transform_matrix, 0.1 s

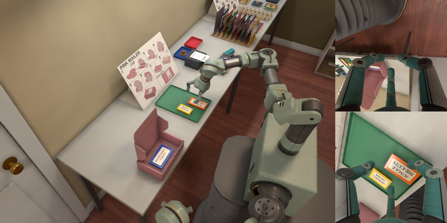R 458 -454 77, 29 -4 -96, -95 14 -29, 82, tips 0 -49 146, 42 24 147, -43 25 146. L 317 264 175, 6 -37 -93, -16 91 -38, 35, tips 0 26 147, 23 -13 147, -22 -13 146. Base. Camera 228 570 1105, 24 -62 -75, -93 -36 0
right matrix: -0.146 -0.946 0.290 0.458 -0.989 0.141 -0.037 -0.454 -0.006 -0.292 -0.956 0.077; gripper: 0.082; thumb: 0.000 -0.049 0.146; index: 0.042 0.024 0.147; middle: -0.043 0.025 0.146
left matrix: -0.985 -0.161 0.064 0.317 -0.173 0.912 -0.371 0.264 0.001 -0.377 -0.926 0.175; gripper: 0.035; thumb: 0.000 0.026 0.147; index: 0.023 -0.013 0.147; middle: -0.022 -0.013 0.146
base: 0.000 0.000 0.000

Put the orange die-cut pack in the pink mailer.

right matrix: -0.146 -0.946 0.290 0.457 -0.989 0.141 -0.037 -0.454 -0.006 -0.292 -0.956 0.065; gripper: 0.083; thumb: 0.000 -0.050 0.147; index: 0.042 0.025 0.147; middle: -0.042 0.025 0.147
left gripper: 0.036; middle: -0.023 -0.013 0.147
